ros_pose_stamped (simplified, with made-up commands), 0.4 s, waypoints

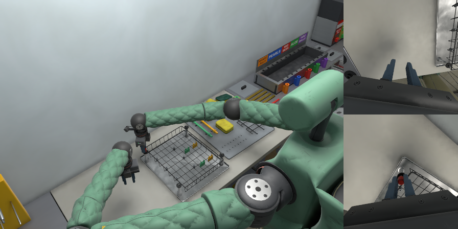R 848 212 910, 0 0 -100, 72 -70 0, 17. L 651 414 997, 1 0 -100, -41 -91 -1, 30. Base. Camera -216 740 2171, 62 -43 -66, -61 -79 -6
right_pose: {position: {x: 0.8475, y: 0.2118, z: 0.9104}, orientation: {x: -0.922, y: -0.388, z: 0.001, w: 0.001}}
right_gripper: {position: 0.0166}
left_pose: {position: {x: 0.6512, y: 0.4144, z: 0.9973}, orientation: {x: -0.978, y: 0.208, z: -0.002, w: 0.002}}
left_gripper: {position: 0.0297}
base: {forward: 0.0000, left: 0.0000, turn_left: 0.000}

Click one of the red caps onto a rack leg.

right_pose: {position: {x: 0.8472, y: 0.2110, z: 0.8911}, orientation: {x: -0.922, y: -0.388, z: 0.000, w: 0.001}}
right_gripper: {position: 0.0000}
left_pose: {position: {x: 0.6502, y: 0.4140, z: 0.9982}, orientation: {x: -0.978, y: 0.208, z: -0.002, w: 0.002}}
base: {forward: 0.0000, left: -0.0001, turn_left: 0.000}
